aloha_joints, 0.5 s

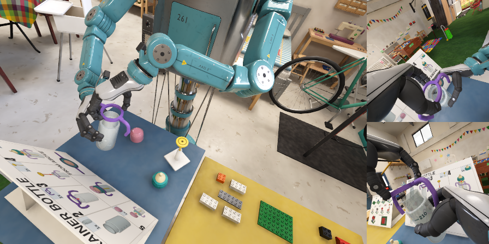R joints 39 30 -64 69 -7 13 118, 544 -55 167, 9 91 -41, 98 -2 19, 51, tips 15 11 124, 22 77 125, 5 78 125. L joints 57 12 -59 86 39 -67 35, 528 -37 254, -4 -17 -98, -88 47 -4, 56, tips 15 -12 124, 21 -82 125, 4 -83 125. Torso joints 441. Base. Camera 795 245 613, -69 -18 -71, -43 88 19
[0.998, 0.209, -1.031, 1.498, 0.682, -1.176, 0.608, 0.58, 0.015, -0.012, 0.124, 0.021, -0.082, 0.125, 0.004, -0.083, 0.125, 0.672, 0.522, -1.113, 1.210, -0.117, 0.233, 2.068, 0.54, 0.015, 0.011, 0.124, 0.022, 0.077, 0.125, 0.005, 0.078, 0.125, 0.441, 0.000, 0.000, 0.000]

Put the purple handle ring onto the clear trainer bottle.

[0.993, 0.189, -1.038, 1.461, 0.672, -1.168, 0.611, 0.43, 0.015, -0.026, 0.123, 0.021, -0.075, 0.126, 0.004, -0.077, 0.125, 0.672, 0.522, -1.112, 1.209, -0.117, 0.234, 2.067, 0.38, 0.019, 0.048, 0.115, 0.021, 0.052, 0.119, 0.005, 0.063, 0.121, 0.441, 0.000, 0.000, 0.000]
